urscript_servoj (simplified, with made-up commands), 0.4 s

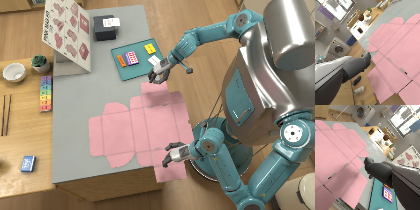R joints 38 32 -32 135 26 -115 45, 424 -197 933, -9 -7 -99, 100 0 -10, 0, tips 53 89 70, 21 105 125, 7 95 128. L joints 40 35 -34 134 28 -112 48, 428 200 931, -9 7 -99, -100 0 9, 2, tips 54 -89 70, 21 -106 124, 4 -106 125. Torso joints 285. Base. Camera 595 419 1907, -11 -44 -89, -98 18 4
right: servoj([0.6652, 0.5641, -0.5505, 2.3526, 0.4558, -2.0014, 0.7859])
right: rq_move(255)
right: set_thumb([0.053, 0.089, 0.070])
right: set_index([0.021, 0.105, 0.125])
right: set_middle([0.007, 0.095, 0.128])
left: servoj([0.7014, 0.6154, -0.5999, 2.3400, 0.4953, -1.9615, 0.8364])
left: rq_move(250)
left: set_thumb([0.054, -0.089, 0.070])
left: set_index([0.021, -0.106, 0.124])
left: set_middle([0.004, -0.106, 0.125])
set_torso([0.285])
set_base([0.000, 0.000, 0.0000])

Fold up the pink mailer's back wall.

right: servoj([0.6643, 0.5659, -0.5507, 2.3588, 0.4537, -2.0038, 0.7875])
right: rq_move(254)
right: set_thumb([0.054, 0.089, 0.070])
right: set_index([0.021, 0.106, 0.124])
left: servoj([0.7014, 0.6152, -0.6012, 2.3459, 0.4935, -1.9657, 0.8393])
left: set_thumb([0.054, -0.090, 0.070])
left: set_index([0.021, -0.107, 0.124])
set_base([-0.018, -0.001, -0.0018])
